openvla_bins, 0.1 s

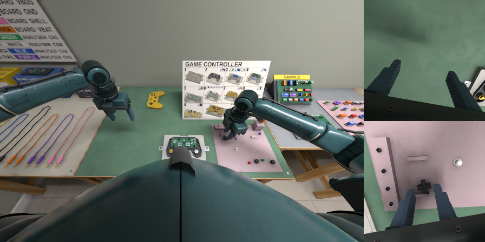R 221 62 579, 0 63 78, 17 77 -62, 31. L -259 -14 530, 0 62 78, 100 0 0, 75. Base. Head 0 52. Camera 535, 0 -62 -78

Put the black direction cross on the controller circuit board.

128 131 132 128 128 128 72 128 128 128 128 128 128 174 128 128 128 128 128
